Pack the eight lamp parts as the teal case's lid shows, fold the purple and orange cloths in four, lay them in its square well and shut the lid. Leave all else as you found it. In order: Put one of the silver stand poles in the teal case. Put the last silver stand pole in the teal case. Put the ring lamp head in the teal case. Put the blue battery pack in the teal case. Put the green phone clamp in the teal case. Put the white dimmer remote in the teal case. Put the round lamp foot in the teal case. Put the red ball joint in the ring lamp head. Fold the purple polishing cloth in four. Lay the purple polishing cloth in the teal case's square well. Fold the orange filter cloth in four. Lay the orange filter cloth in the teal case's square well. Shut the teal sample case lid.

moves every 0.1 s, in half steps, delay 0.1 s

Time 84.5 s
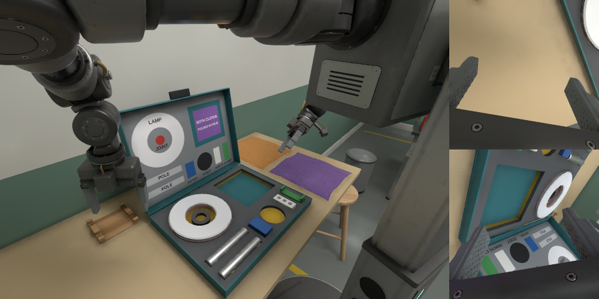C528 R558598439439561449503438422084e650529502 L441595351500600500600500508100e456493302

R489474541472530487500e520488506
R488478535467528487497e515490504
R488480530465526488500
R488480530465524488500
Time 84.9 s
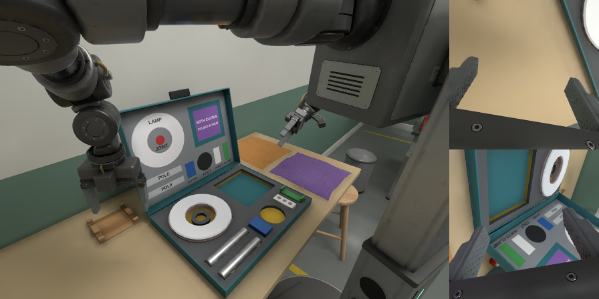C528 R555593447435557450482424437084e654527503 L441595351500600500600500508100e456493302

R489480528466524485500
R489480528466524485500
R486480527464524486500
R485482525467524487500
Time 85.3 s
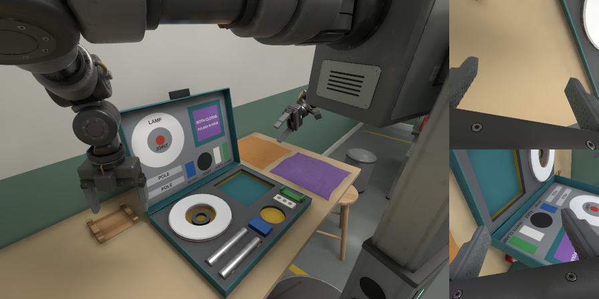C528 R553589453431552449466415460081e657527503 L441595351500600500600500508100e456493302

R491488518478516491500
hold
hold
R500500500
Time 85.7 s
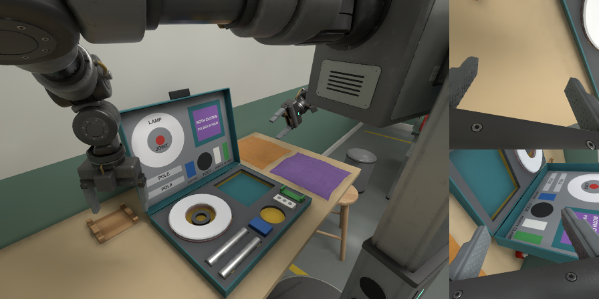C528 R551587456429548448457412478081e658528503 L441595351500600500600500508100e456493302

hold
R495496504493506499497
R490488516481514493500
R485482525470522488500
R483480528464524486500
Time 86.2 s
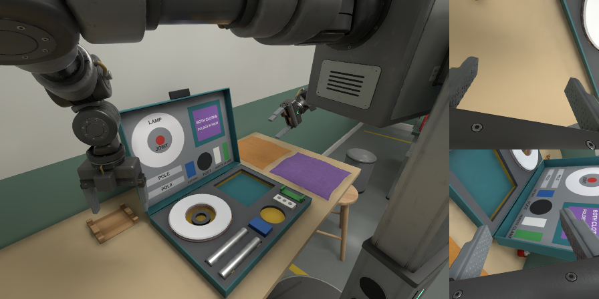C528 R550586458427546449454412487078e658528502 L441595351500600500600500508100e456493302

R481482525464524486500
R481482525465524488500
R478480524465524488500
R478482524464526486497
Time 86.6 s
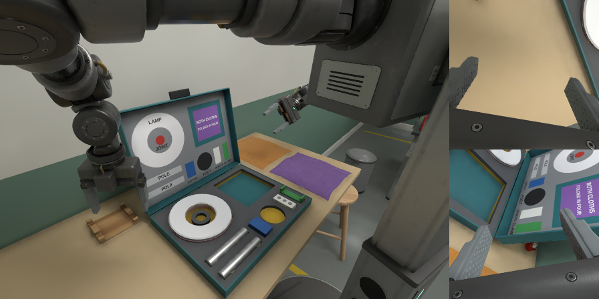C528 R546582463423541451446417515078e659530502 L441595351500600500600500508100e456493302

R476482525466524485500e496504500
R476484525466524485500e493504499
R474482524464522486500e491504500
R471482523463520487500e486506498
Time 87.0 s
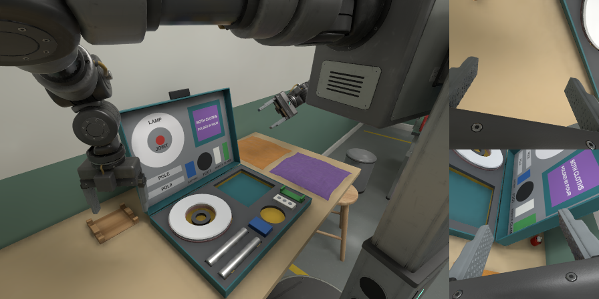C528 R542579468419538454443429541075e658531501 L441595351500600500600500508100e456493302

R468482522460518486500
R467482523462516485500
R466484521462516485497
R464482522463518487500
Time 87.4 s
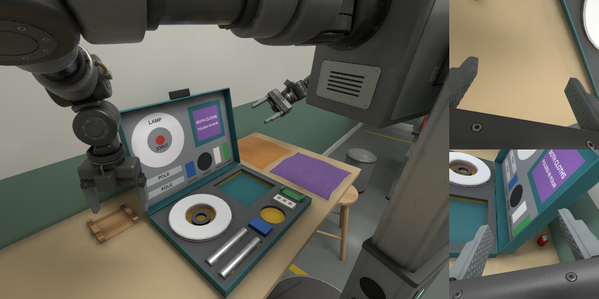C528 R535575473417534455444451566075e654533501 L441595351500600500600500508100e456493302

R462482518461518488500
R462484518462518485500
R461486516460516486500
R459484517462516485500
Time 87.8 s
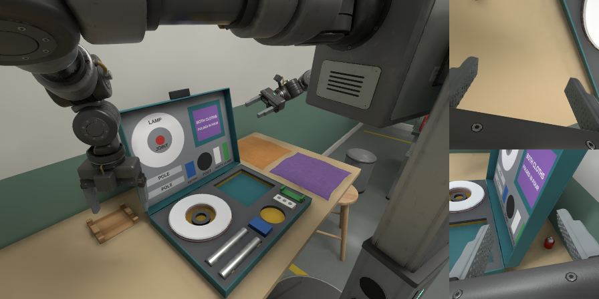C528 R529572476415530456448472581072e650535500 L441595351500600500600500508100e456493302

R459486517460516486500
R461486516462518485500
R462488514463518487497
R463490511465516488500
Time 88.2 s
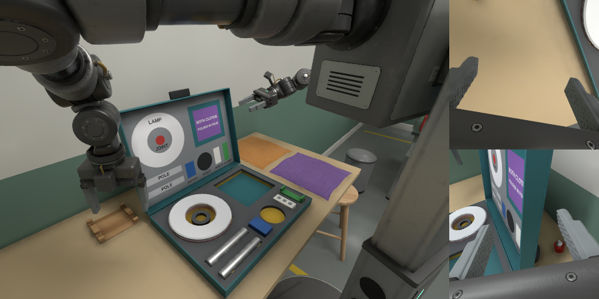C528 R521570479413528458456499590072e644537499 L441595351500600500600500508100e456493302

R460494504473512491500
R455500495
R457506490
R469506491500500500500e469498495
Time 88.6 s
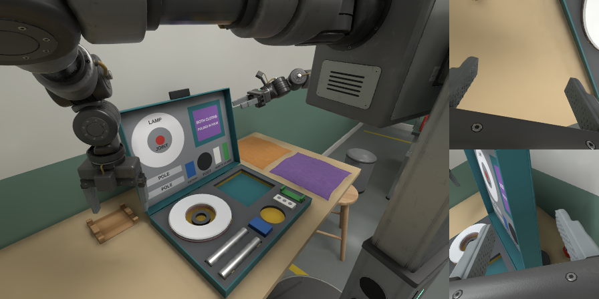C528 R513569479412526460463515592069e637539497 L441595351500600500600500508100e456493302

R483504493e482496500
R494502496
hold
hold
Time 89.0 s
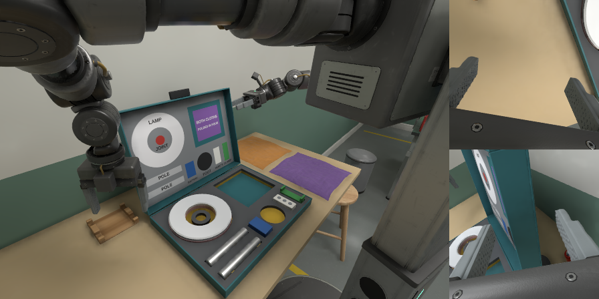C528 R510570478412526460462515591069e633539496 L441595351500600500600500508100e456493302

hold
R496502497
R491502495500500500496
R480506490
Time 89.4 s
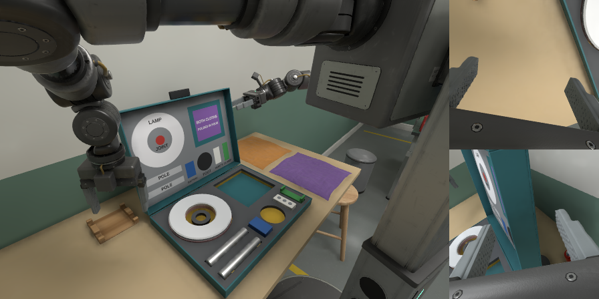C528 R509570478412526460463515592069e633539496 L441595351500600500600500508100e456493302

R469508486500500500492
R459510480
R456510479500500500489
R462510481
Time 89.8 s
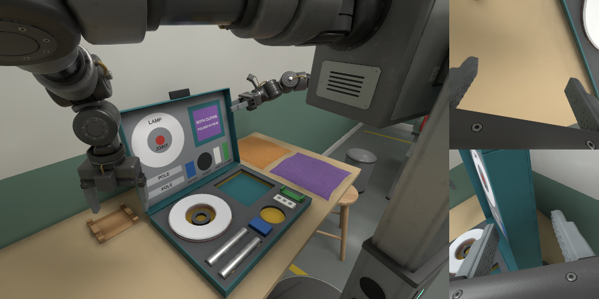C528 R503571475412526460462515591054e627540494 L441595351500600500600500508100e456493302

R473508486502500499496
R483504493
R491502495
hold
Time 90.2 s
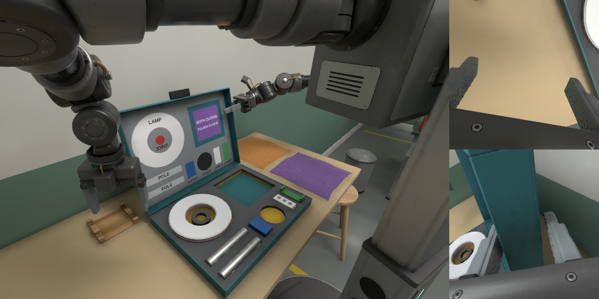C528 R498573472412526460462514591045e621540492 L441595351500600500600500508100e456493302

hold
R500500500
R500500500498500501494
hold
hold
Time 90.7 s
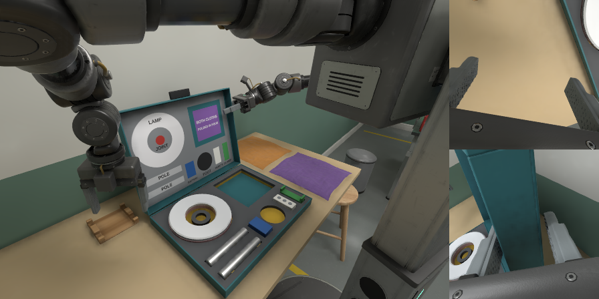C528 R498573472412526460462514591042e621541491 L441595351500600500600500508100e456493302

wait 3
R502498499503500501500
R505496496505500502500
R511494490508500503500
R518492482512498506500
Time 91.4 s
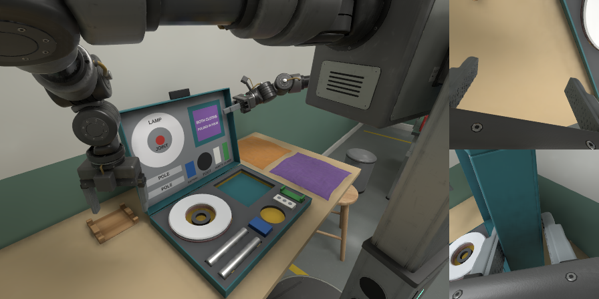C528 R498573472412526460462513592040e622541492 L441595351500600500600500508100e456493302

R528490475515494508500
R535490467519492511500
R539490461520492510500
R540492459521492512500
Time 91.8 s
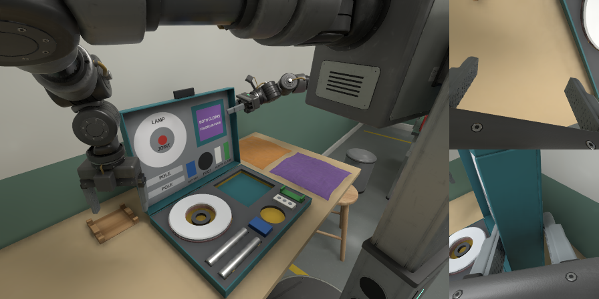C528 R502571468412526460459503591040e626542493 L441595351500600500600500508100e456493302

R539494461520492510500e535500508
R534496464518492509500e530498508
R528496471515494508500
R521500479512496506500
